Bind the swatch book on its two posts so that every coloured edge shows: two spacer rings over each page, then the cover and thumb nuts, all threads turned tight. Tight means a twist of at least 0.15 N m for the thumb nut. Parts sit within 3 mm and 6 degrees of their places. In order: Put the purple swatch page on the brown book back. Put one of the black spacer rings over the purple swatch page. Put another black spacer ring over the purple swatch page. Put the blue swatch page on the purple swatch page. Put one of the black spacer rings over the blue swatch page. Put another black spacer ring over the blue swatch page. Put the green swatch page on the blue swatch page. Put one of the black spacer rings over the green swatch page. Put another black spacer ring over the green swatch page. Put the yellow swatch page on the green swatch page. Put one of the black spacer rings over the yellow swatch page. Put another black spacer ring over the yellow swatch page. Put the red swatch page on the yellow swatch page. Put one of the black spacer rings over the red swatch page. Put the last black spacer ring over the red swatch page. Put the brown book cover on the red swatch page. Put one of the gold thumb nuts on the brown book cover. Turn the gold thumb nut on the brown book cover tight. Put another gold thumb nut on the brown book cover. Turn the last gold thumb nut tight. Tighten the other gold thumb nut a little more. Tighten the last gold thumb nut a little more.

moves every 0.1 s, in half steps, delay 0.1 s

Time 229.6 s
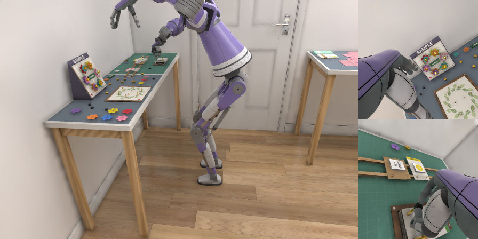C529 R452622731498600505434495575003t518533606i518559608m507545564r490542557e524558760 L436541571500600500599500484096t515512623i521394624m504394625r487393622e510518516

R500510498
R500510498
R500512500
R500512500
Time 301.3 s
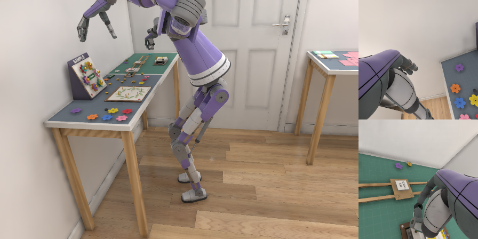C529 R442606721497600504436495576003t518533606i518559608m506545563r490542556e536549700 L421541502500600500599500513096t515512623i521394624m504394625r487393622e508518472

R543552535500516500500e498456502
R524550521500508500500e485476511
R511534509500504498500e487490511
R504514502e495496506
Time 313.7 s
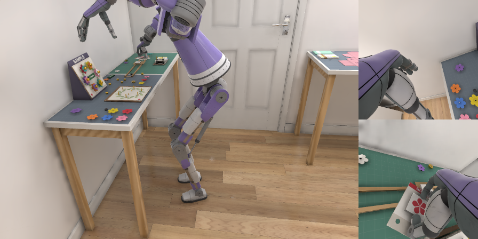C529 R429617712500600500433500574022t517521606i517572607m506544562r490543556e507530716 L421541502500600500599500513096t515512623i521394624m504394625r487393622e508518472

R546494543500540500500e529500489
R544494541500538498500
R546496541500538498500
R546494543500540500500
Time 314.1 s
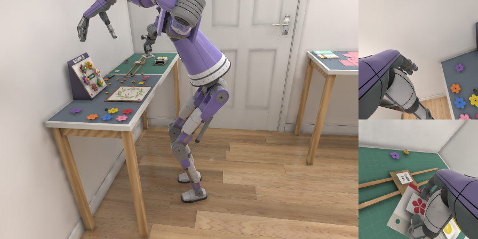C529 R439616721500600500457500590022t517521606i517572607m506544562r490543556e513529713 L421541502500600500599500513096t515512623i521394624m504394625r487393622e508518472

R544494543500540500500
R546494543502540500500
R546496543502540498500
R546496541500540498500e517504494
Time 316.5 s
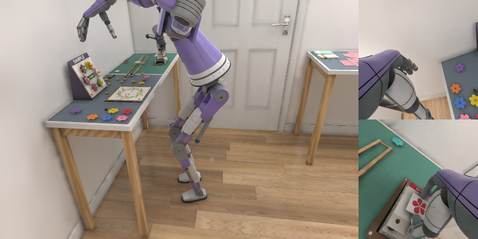C529 R460620738498600501515500599022t517521606i517572607m506544562r490543556e520530711 L421541502500600500599500513096t515512623i521394624m504394625r487393622e508518472

R502504500
R502504502
R502504502
R502506500
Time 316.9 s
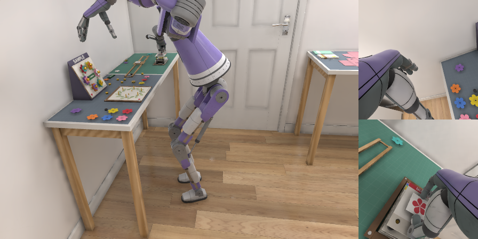C529 R460620738499600501515499599022t517521606i517572607m506544562r490543556e519530711 L421541502500600500599500513096t515512623i521394624m504394625r487393622e508518472

R500508500
R500510500
R500510500
R498510500
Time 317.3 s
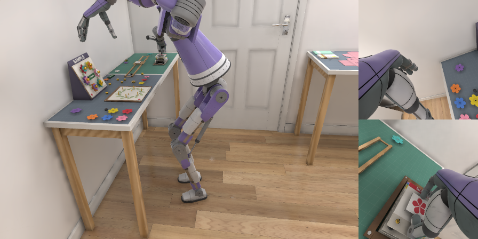C529 R460622738499600501515500599022t517521606i517572607m506544562r490543556e519531711 L421541502500600500599500513096t515512623i521394624m504394625r487393622e508518472

R498512500
R500512500
R502512500
R500512500
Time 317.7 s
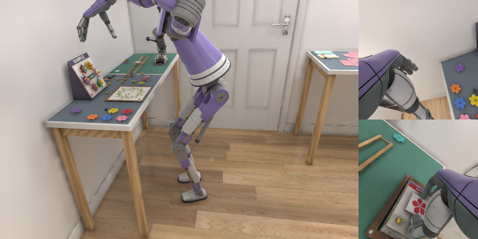C529 R460624738499600501515500599022t517521606i517572607m506544562r490543556e517531712 L421541502500600500599500513096t515512623i521394624m504394625r487393622e508518472

R500512500
R500510500
R500500500
hold
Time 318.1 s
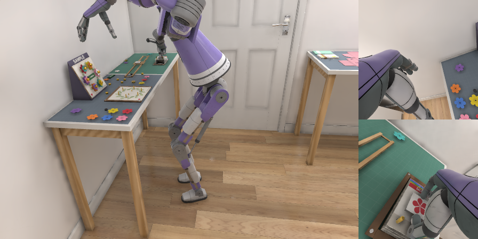C529 R460626738499600501515499599022t517521606i517572607m506544562r490543556e516532712 L421541502500600500599500513096t515512623i521394624m504394625r487393622e508518472

hold
hold
hold
hold
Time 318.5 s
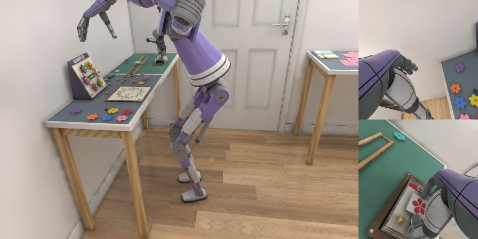C529 R460626738499600501515500599022t517521606i517572607m506544562r490543556e516532712 L421541502500600500599500513096t515512623i521394624m504394625r487393622e508518472

hold
hold
hold
hold
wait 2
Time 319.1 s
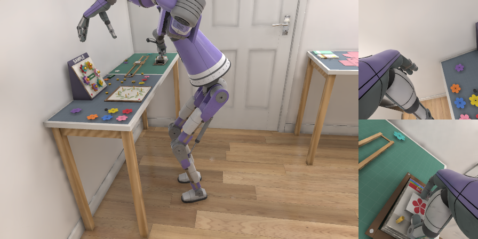C529 R460626738499600501515500599022t517521606i517572607m506544562r490543556e516532712 L421541502500600500599500513096t515512623i521394624m504394625r487393622e508518472

hold
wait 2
Rt500505498i501495499
Rt500501500i500499500
Rt500499500i500501500
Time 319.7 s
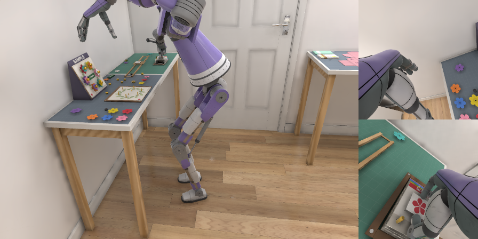C529 R460626738499600501515500599022t517521606i517572607m506544562r490543556e516532712 L421541502500600500599500513096t515512623i521394624m504394625r487393622e508518472

R500500500t500498500i500501500
Rt500497500i500502500
Rt499497500i500502500
Rt499497500i499503500
Ri499503500
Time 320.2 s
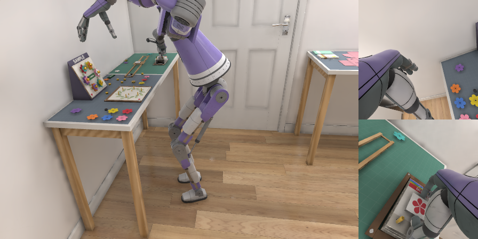C529 R460626738499600501515499599026t517518606i517574607m506544562r490543556e516532712 L421541502500600500599500513096t515512623i521394624m504394625r487393622e508518472

Rt500499500i499503500
R500500500
R500494500i500501500
R500472500
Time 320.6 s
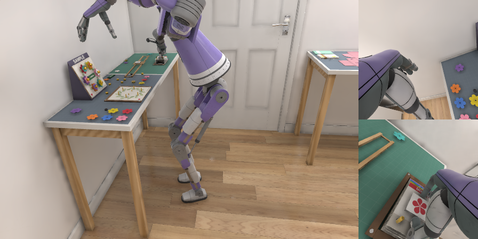C529 R460626738499600501515500599029t516517607i516578607m506544562r490543556e516532712 L421541502500600500599500513096t515512623i521394624m504394625r487393622e508518472

R496448498500496500500i500499500m500499504r500499503
R477430486500486500500m500499506r500499505
R455426471500474500500m500501507r500499505
R432442457500468500500m500500506r500499506e492492503
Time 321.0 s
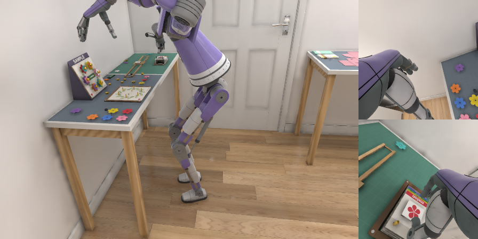C529 R457614736499600501509499600028t516517607i516577607m506543567r490541560e520528710 L421541502500600500599500513096t515512623i521394624m504394625r487393622e508518472

R417464447500466500500m500500505r500499505
R407480442500466502500m500499504
R407488442500466502500
R406490440500466502500
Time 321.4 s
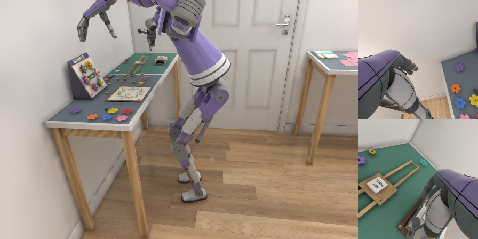C529 R440607725498600501484499599028t516517607i516577607m506543573r490540566e514527713 L421541502500600500599500513096t515512623i521394624m504394625r487393622e508518472

R406492438500466500500e427530525
R406492438500466500500
R408492436500466502500
R414492433502468502500
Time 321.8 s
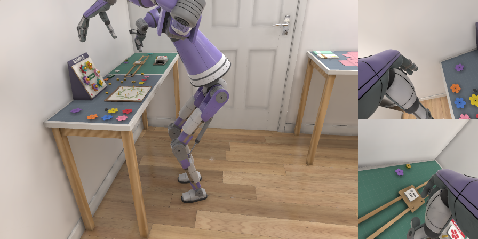C529 R420605712498600500460499592028t516517607i516577607m506543574r490540566e499533718 L421541502500600500599500513096t515512623i521394624m504394625r487393622e508518472

R417494425502466502500
R426496420500466502500
R434496415500466502500
R441498406500466502500
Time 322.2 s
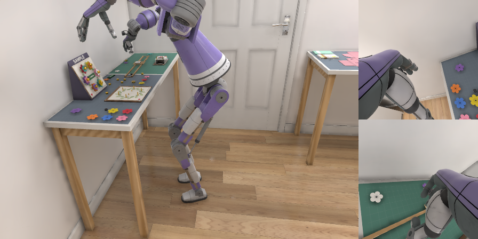C529 R404604696497600500439498579028t516517607i516577607m506543574r490540566e482538720 L421541502500600500599500513096t515512623i521394624m504394625r487393622e508518472

R450500402500466500500
R460502399500466500500
R471504394500468502500
R481504391500468502500e428522477
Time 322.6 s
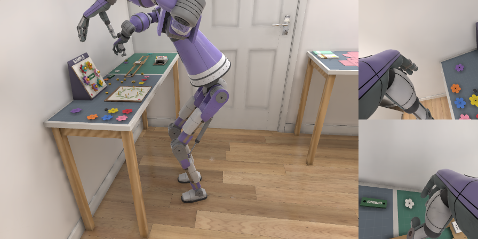C529 R394604675497600500422497562028t516517607i516577607m506543574r490540566e466545717 L421541502500600500599500513096t515512623i521394624m504394625r487393622e508518472

R488504400500470502500
R494502441500480500500
R500504480
hold
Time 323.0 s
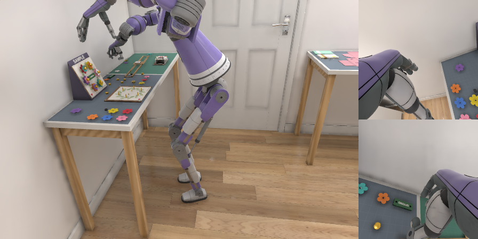C529 R392605659496600500412497547028t516517607i516577607m506543574r490540566e453549713 L421541502500600500599500513096t515512623i521394624m504394625r487393622e508518472

hold
R503504456500488500500t500503500i500497500
R505508410500474500500t501509500i501491500
R506510386500466502500t500503500i500499500
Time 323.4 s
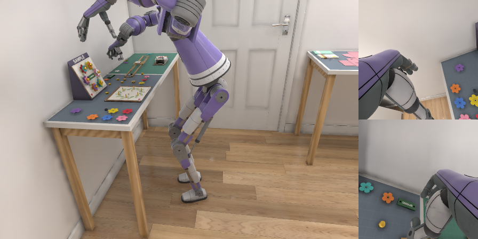C529 R392605653496600499409497542026t516518607i516575607m506543574r490540566e451550712 L421541502500600500599500513096t515512623i521394624m504394625r487393622e508518472

R505508390500466502500t500503499i500497499m500500498r500500499e431524451
R507508388500466500500t501500500i500496500m500501500r500500501e427522444
R507508390500466500500t501501500i501495500m500500501e432522439
R507508388500466500500t501503500i501496500r500500501e436524435
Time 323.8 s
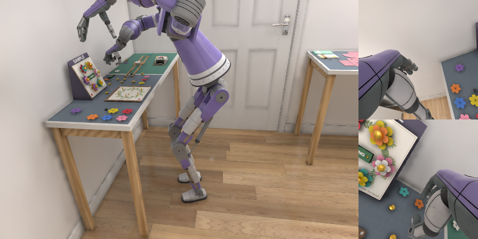C529 R393607630496600499402496519019t517523606i517569607m506544573r490540566e437556701 L421541502500600500599500513096t515512623i521394624m504394625r487393622e508518472

R507508388500466502500t500504500i500498500e441522430
R507510392500466502500t500504500e447520428
R507510390500466500500t500500499i500498500m500500499r500500499e449518424
R507508388500466500500t500499500i500500501m500501500e454516421
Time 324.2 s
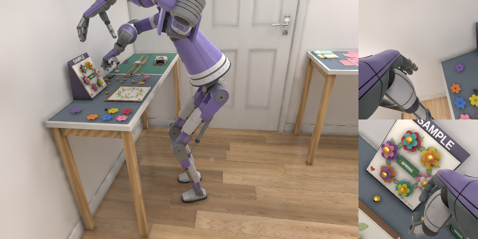C529 R395609610496600499400496498014t517526606i517567607m506543574r490540566e424560687 L421541502500600500599500513096t515512623i521394624m504394625r487393622e508518472

R507508390500466500500t500500499i500499500e460514419
R507508390500466500500t500503500i500497499m500500499r500500499e466512420
R507508392498468502500t500500501i500499499m500500501r500500501e472508421
R507508388498466502500t500501501i500501500m500500501r500500501e476506419
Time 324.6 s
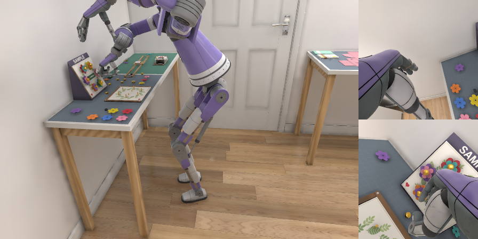C529 R397611583496600498405496470012t517527606i518565607m506544574r490540565e415563669 L421541502500600500599500513096t515512623i521394624m504394625r487393622e508518472

R505508390500466502500m500500501e480504420
R505508392500466500500e484504420
R507510392498466500500e490502421
R507518392498466500500e496506419
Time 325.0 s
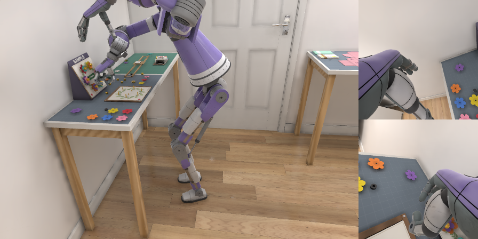C529 R398612563496600498413496450012t517528607i517566607m506544575r490540566e411564651 L421541502500600500599500513096t515512623i521394624m504394625r487393622e508518472

R507528396500468502500e502508422
R505550410500468502500e509520433
R504566426498468502500e513528447
R503570454498478500500e513532467
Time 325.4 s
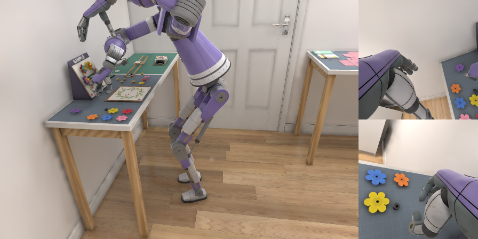C529 R399619541496600497428496431012t517528607i517567607m506544575r490540566e411566635 L421541502500600500599500513096t515512623i521394624m504394625r487393622e508518472

R500560482498488500500
R498536496
hold
R500502502
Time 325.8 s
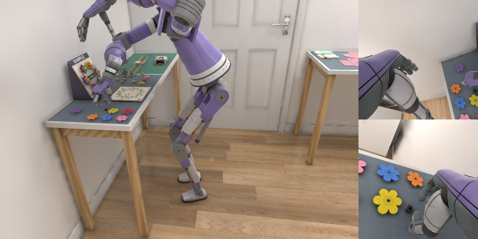C529 R400631535497600496436495423012t517528607i517567607m506543575r490540566e413571630 L421541502500600500599500513096t515512623i521394624m504394625r487393622e508518472

R500500502
R500502500
R504506496
R507514493
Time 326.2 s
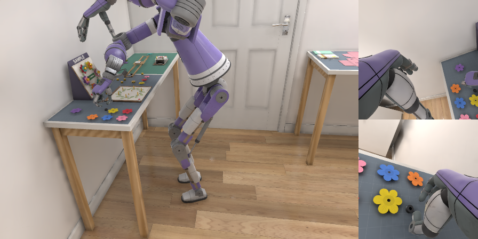C529 R400631535497600496436495423012t517528607i517567607m506543575r490540566e413572630 L421541502500600500599500513096t515512623i521394624m504394625r487393622e508518472

R507522493
R507524495
R504522498
R500518500
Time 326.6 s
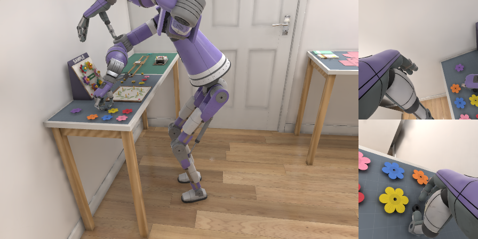C529 R401635533497600496436495423012t517528607i517567607m506544575r490540566e415574629 L421541502500600500599500513096t515512623i521394624m504394625r487393622e508518472

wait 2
R500502500
hold
Rt500503500i500497500
Rt500505500i500495500
hold
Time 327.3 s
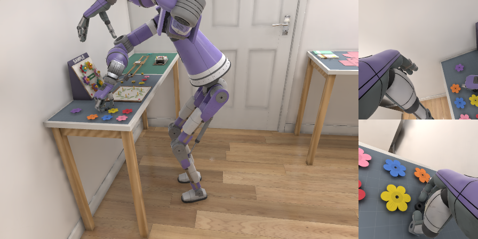C529 R401637533497600496436495423010t517529606i517565608m506543574r490540566e415576628 L421541502500600500599500513096t515512623i521394624m504394625r487393622e508518472

Ri501495500
Ri501495500
Rt501501500i501495500
Rt501498499i500499499
